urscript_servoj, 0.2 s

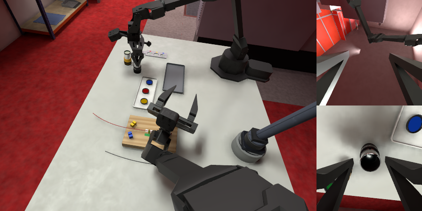R joints 24 30 78 2 71 -1, 508 -265 61, 1 4 -100, -40 91 3, 52. L joints 52 34 111 135 87 -157, 262 -24 174, -19 -91 37, 98 -18 5, 66. Camera 270 367 552, 11 -64 -76, -96 -27 9
servoj([0.4155, 0.5273, 1.3583, 0.0333, 1.2322, -0.0108]) # right
rq_move(54) # right
servoj([0.9101, 0.5952, 1.9316, 2.3589, 1.5260, -2.7390]) # left
rq_move(0) # left

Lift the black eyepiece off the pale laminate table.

servoj([0.4154, 0.5305, 1.3659, 0.0359, 1.2214, -0.0118]) # right
